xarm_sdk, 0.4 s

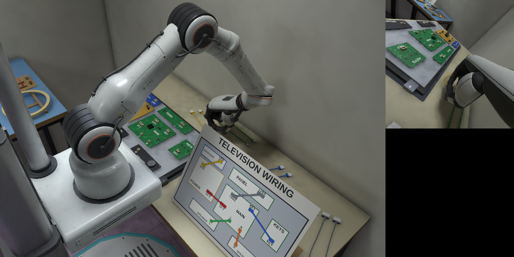R 584 88 37, -2 9 -100, -14 99 9, 0, tips 25 58 155, 26 74 158, 9 62 94, -13 57 84, -30 58 76. Base. Camera -142 -636 967, 47 57 -67, 77 -64 0
arm.set_servo_cartesian([583.7, 88.1, 36.8, 174.7, -0.2, -172.0])
arm.set_gripper_position(0)
arm.move_thumb(24.6, 58.2, 155.3)
arm.move_index(26.4, 74.0, 157.6)
arm.move_middle(9.4, 61.7, 94.2)
arm.move_ring(-13.5, 57.5, 83.8)
arm.move_little(-30.2, 57.7, 75.7)
base.move(0.0, 0.0, 0.0)

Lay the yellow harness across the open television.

arm.set_servo_cartesian([583.9, 136.4, 105.8, 174.7, -0.9, -172.0])
arm.move_thumb(28.9, 86.4, 136.5)
arm.move_index(33.0, 46.4, 136.7)
arm.move_middle(9.4, 63.3, 89.3)
arm.move_ring(-14.3, 59.1, 80.3)
arm.move_little(-30.2, 58.6, 72.7)
base.move(-0.3, 0.0, 0.0)
